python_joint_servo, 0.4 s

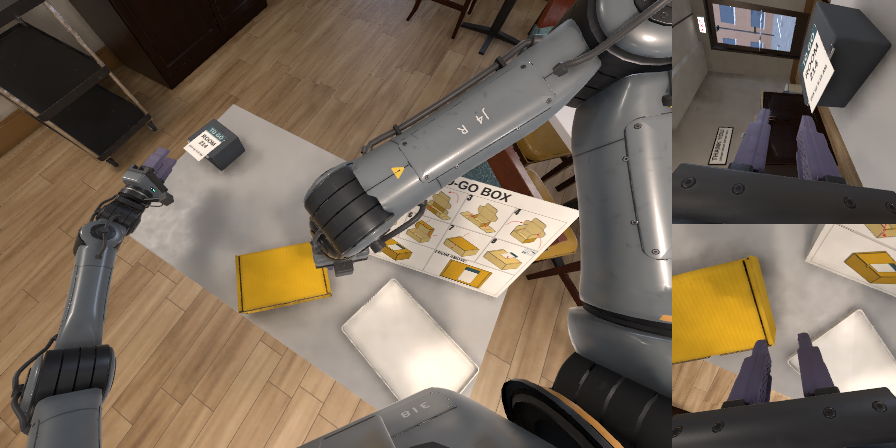R joints 113 20 -109 130 -68 10 28, 324 -68 993, 0 0 -100, -18 -98 0, 30. L joints 46 30 -40 44 -21 25 125, 786 280 927, 82 -56 -13, -7 12 -99, 30. Torso joints 497. Base. Head -20 69. Camera 212 -19 1524, 34 -13 -93, -35 -94 0
right.servo_j([1.969, 0.358, -1.903, 2.269, -1.191, 0.170, 0.489])
right.gripper.move(0.030)
left.servo_j([0.807, 0.528, -0.705, 0.769, -0.360, 0.444, 2.180])
left.gripper.move(0.030)
torso.move(0.497)
base.move(0.000, 0.000, 0.000)
head.move(-0.356, 1.201)

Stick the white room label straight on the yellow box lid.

right.servo_j([1.992, 0.364, -1.888, 2.274, -1.196, 0.200, 0.492])
left.servo_j([0.805, 0.547, -0.706, 0.813, -0.359, 0.419, 2.203])
torso.move(0.457)
